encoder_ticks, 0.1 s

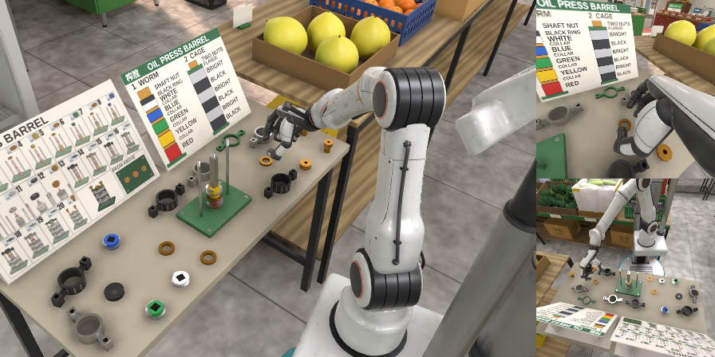R joints 57 12 120 65 29 -61, 493 -405 67, 40 27 -88, 56 -83 -1, 31, tips 23 30 157, 23 103 159, 9 61 105, -14 57 94, -30 56 84. Torso joints 406. Base. Camera 73 635 959, 27 -69 -67, -91 -41 6
2700,2190,3408,2785,2375,1358,31,23,30,157,23,103,159,9,61,105,-14,57,94,-30,56,84,406,0,0,2048

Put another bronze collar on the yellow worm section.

2745,2268,3375,2843,2503,1188,31,22,30,158,23,104,159,9,61,105,-14,57,94,-30,56,84,406,0,0,2048
